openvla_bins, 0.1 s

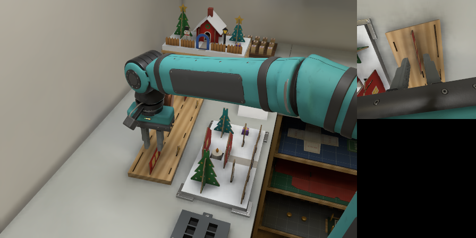R -68 70 890, 2 80 60, -96 -14 23, 26. Camera 1497, -1 -80 -60

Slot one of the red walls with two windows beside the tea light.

128 134 133 128 128 128 61
